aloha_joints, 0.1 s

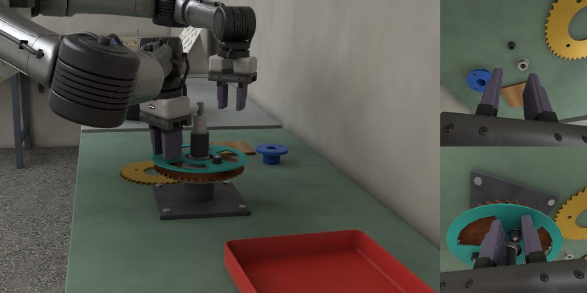R joints 72 46 -87 128 71 -87 46, 396 -154 112, 6 4 -100, -58 81 0, 23. L joints 86 22 -91 92 86 -87 -41, 534 45 161, 0 0 -100, -92 38 0, 30. Torso joints 372. Base. Camera 419 -1238 418, 7 96 -27, 100 -6 3
[1.496, 0.376, -1.595, 1.613, 1.500, -1.521, -0.721, 0.32, 1.253, 0.795, -1.513, 2.235, 1.234, -1.524, 0.811, 0.25, 0.372, 0.000, 0.000, 0.000]

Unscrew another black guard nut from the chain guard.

[1.498, 0.376, -1.595, 1.614, 1.501, -1.522, -0.721, 0.32, 1.229, 0.762, -1.488, 2.241, 1.208, -1.587, 1.319, 0.24, 0.371, 0.000, 0.000, 0.000]
